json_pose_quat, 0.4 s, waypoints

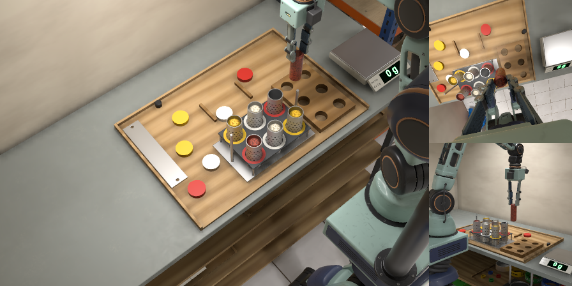R 468 -88 268, 0 -1 -100, -1 -100 1, 34. Base. Camera -191 656 1286, 46 -32 -83, -62 -78 -5
{"arm": {"position": [0.468, -0.088, 0.268], "rotation": [0.003, 1.000, -0.007, -0.001], "gripper": 0.034}, "base": [0.000, 0.000, 0.000]}

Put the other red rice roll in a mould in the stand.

{"arm": {"position": [0.476, -0.026, 0.258], "rotation": [0.000, 1.000, -0.007, -0.005], "gripper": 0.032}}
